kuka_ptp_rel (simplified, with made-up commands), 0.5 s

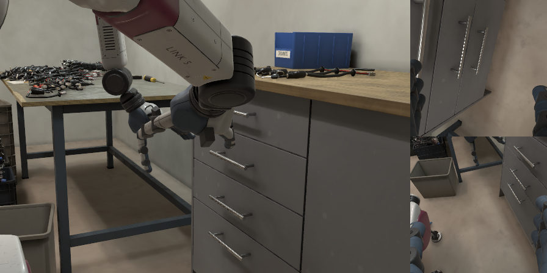R joints 152 81 26 115 -23 -41 -5, 515 -253 220, 17 85 -50, 98 -21 -1, 126, tips 0 -75 145, 23 74 147, 0 74 147, -23 74 147. L joints 139 -2 -1 109 -26 29 34, 660 185 73, 53 -20 -83, -85 -14 -51, 126, tips 0 76 145, 23 -74 147, 0 -74 146, -23 -74 147. Torso joints 94. Camera 192 -944 376, 45 87 -21, 89 -46 1

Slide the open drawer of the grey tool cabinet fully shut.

END
